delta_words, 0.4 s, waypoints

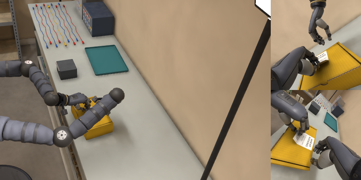R -33 1133 1173, 0 100 -2, -28 2 96, 22, tips 15 28 124, 21 65 125, 4 65 126, -12 66 121, -28 68 109. L -147 1158 1198, 39 90 22, -77 45 -45, 0, tips 15 -41 123, 21 -53 124, 4 -54 123, -12 -51 121, -28 -53 109. Base. Camera 1260, 7 64 77, 99 -10 0

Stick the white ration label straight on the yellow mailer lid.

R right 0 close 1t500500500i500499500m500499500r500499500l500500500 L right 0 tipaway 0t500494498i499505498m500503499r500500500l500500500 B500500500
